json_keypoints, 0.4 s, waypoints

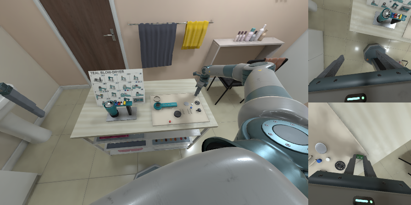R 568 -671 867, 0 0 -100, 40 -92 0, 28. L 463 327 1275, 0 0 -100, 0 -100 0, 128. Base. Head -24 52. Camera 124 -32 1585, 56 -25 -79, -40 -91 0
{"right": {"points": [568.1, -671.1, 987.1, 558.6, -649.4, 867.1, 577.6, -693.0, 867.1]}, "left": {"points": [463.3, 327.3, 1395.2, 463.2, 253.3, 1275.2, 463.1, 401.3, 1275.2]}, "base": [0.0, 0.0, 0.000], "head": [-0.416, 0.905]}

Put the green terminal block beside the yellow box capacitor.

{"right": {"points": [569.8, -655.6, 1027.6, 565.5, -646.3, 907.6, 574.1, -664.9, 907.6]}, "left": {"points": [463.4, 327.4, 1395.2, 463.3, 253.3, 1275.3, 463.2, 401.3, 1275.1]}, "base": [0.0, 0.1, 0.000]}
